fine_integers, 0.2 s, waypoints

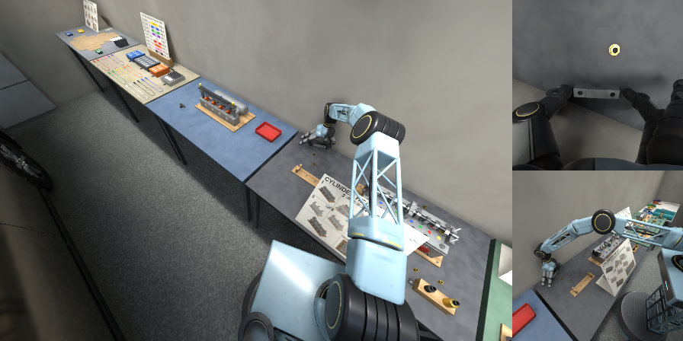R 949 127 28, 0 0 -100, -8 100 0, 92, tips 0 -59 176, 30 125 157, 0 57 178, -30 122 159. Base. Camera 8 229 938, 54 20 -82, 35 -94 0
94913,12726,2768,-1289,31376,-14,9237,0,-5905,17595,3034,12456,15683,0,5662,17784,-3034,12208,15939,0,0,0

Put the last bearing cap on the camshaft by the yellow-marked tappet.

94927,12732,2779,-1290,31375,-12,7395,0,-4998,17595,3034,12374,15758,0,4609,17785,-3034,12510,15707,-8,3,0
